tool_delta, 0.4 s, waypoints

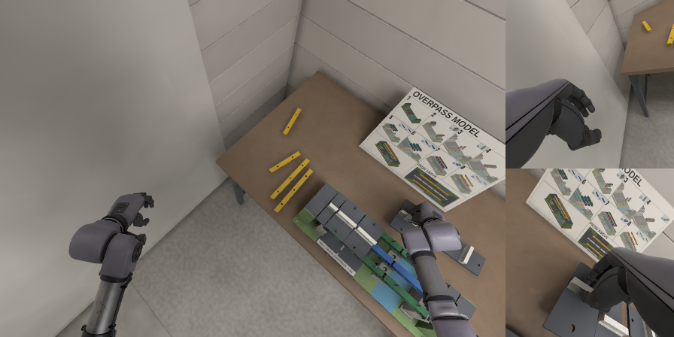R 588 869 146, 0 100 0, 65 0 76, 6, tips 15 34 124, 21 56 126, 5 56 125, -11 40 61, -27 38 55. L -331 727 134, 0 100 -1, 0 -1 -100, 32, tips 15 -23 124, 23 -70 125, 5 -70 125, -11 -40 66, -27 -37 59. Base. Head 0 69. Camera 935, 0 93 36, 100 0 0

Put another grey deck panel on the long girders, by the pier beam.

R505466410499500502494t502521492i499487495m500490495r500501495l500501497 L500500500500500500501t500501500i500500500r500500500l500499500 B500500500 E499500
